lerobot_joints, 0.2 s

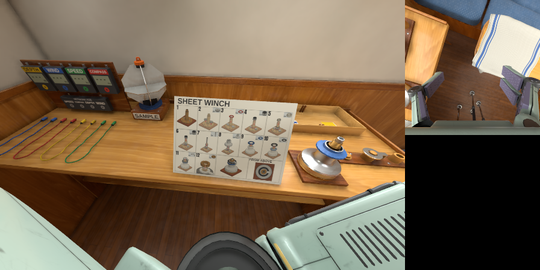R joints 43 118 88 35 79 101 -29, 542 -611 1107, 11 -21 -97, -78 -63 5, 111. Torso joints 602. Base. Camera 231 34 1338, 67 31 -67, 42 -91 0
{"j1.pos": 43.0, "j2.pos": 118.3, "j3.pos": 88.3, "j4.pos": 34.5, "j5.pos": 78.5, "j6.pos": 100.7, "j7.pos": -29.3, "grip.pos": 93, "t1.pos": 602.0, "forward.pos": 0.0, "left.pos": 0.0, "turn_left.pos": 0.0}

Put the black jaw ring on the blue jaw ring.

{"j1.pos": 42.9, "j2.pos": 118.2, "j3.pos": 88.2, "j4.pos": 34.6, "j5.pos": 78.5, "j6.pos": 100.6, "j7.pos": -29.3, "grip.pos": 93, "t1.pos": 602.0, "forward.pos": 7.4, "left.pos": 27.9, "turn_left.pos": 0.1}
